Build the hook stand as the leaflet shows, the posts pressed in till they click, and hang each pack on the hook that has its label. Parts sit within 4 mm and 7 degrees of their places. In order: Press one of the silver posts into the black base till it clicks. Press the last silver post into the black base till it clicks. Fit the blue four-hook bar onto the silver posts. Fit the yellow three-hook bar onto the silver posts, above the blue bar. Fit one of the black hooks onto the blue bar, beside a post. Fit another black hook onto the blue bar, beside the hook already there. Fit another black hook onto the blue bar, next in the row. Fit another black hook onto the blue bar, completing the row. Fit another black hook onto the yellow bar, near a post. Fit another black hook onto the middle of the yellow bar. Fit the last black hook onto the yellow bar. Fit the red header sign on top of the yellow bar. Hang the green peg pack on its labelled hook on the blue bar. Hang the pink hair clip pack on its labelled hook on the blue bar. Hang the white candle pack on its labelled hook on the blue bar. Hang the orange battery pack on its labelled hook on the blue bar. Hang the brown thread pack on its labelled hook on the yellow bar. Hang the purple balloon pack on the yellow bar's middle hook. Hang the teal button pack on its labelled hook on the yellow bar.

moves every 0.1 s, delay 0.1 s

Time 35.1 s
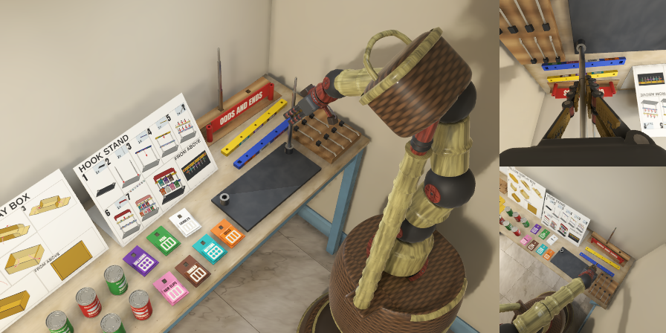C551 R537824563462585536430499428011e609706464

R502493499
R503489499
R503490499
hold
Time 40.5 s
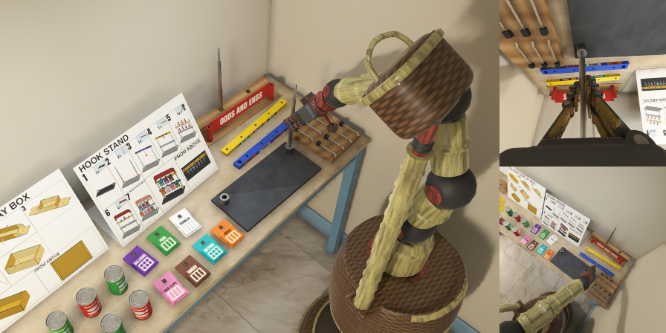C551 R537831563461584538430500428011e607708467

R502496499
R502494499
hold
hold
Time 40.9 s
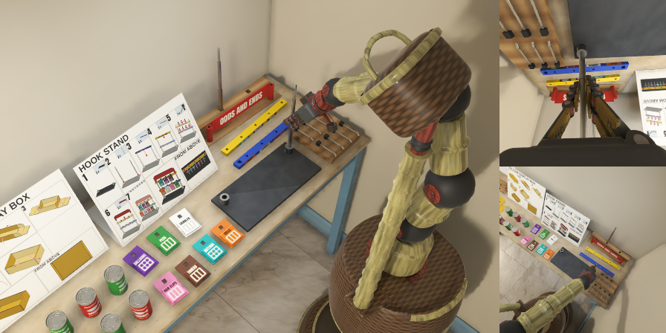C551 R537831563462585537430500428011e608708467

hold
R502498499
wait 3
R501498500
hold
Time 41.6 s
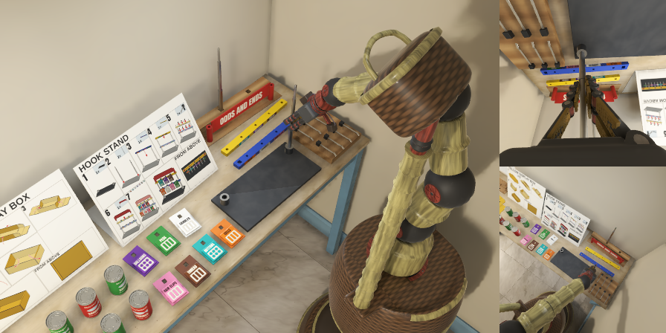C551 R537831563462585537430500428011e607708467

hold
hold
R501499500500500500527
hold
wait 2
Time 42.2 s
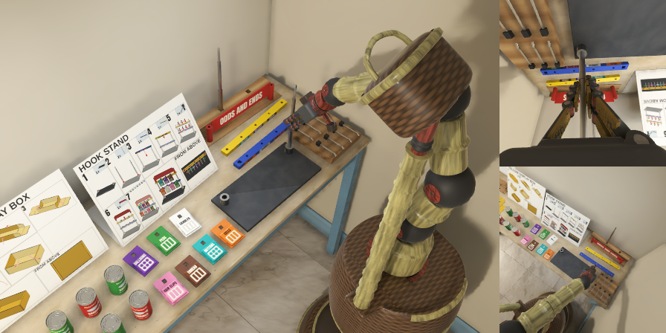C551 R537831563462585537430500428010e607708468

R502499499
hold
hold
hold
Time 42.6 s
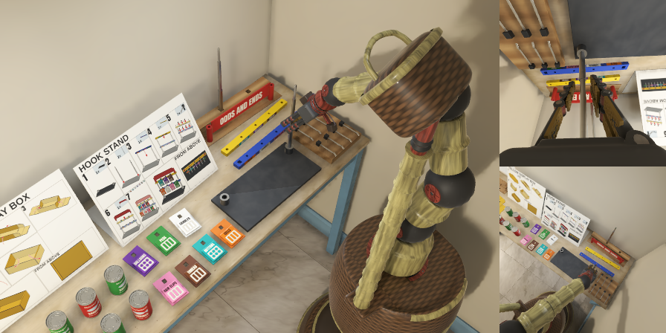C551 R537831563462585537430500428038e607708467

R502496499
R505488496
R508477493
R509466492
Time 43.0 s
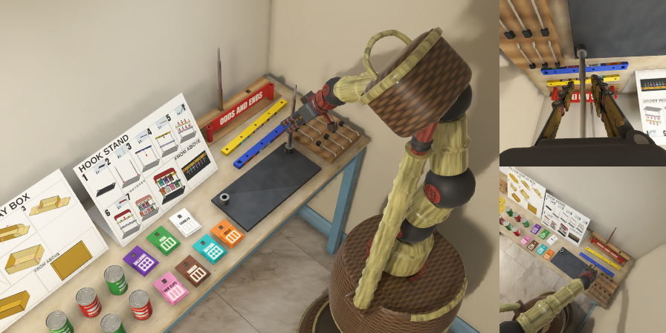C551 R538829563462585537430500428038e608707466

R504463497
R487468513
R472475528
R464480536
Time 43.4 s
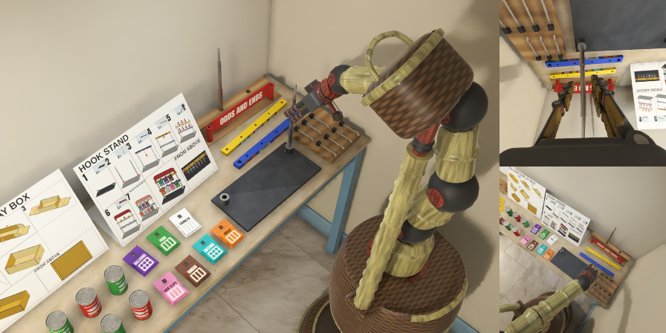C551 R536814564462585537430500428038e610705463

R464480536
R465478533
R465480532
R462486532
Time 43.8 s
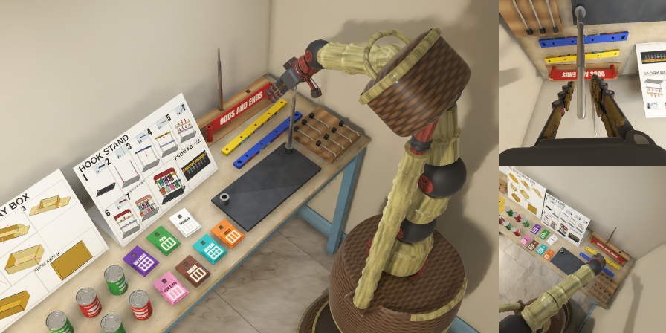C551 R522808578463585536430500428038e603706474

R458495530
R456504527
R456511523
R459519521
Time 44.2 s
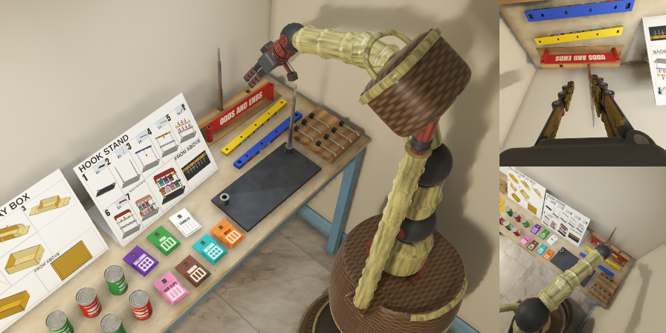C551 R501806592463586536430500428038e587712491

R463523520
R469524518
R475521514
R483516509
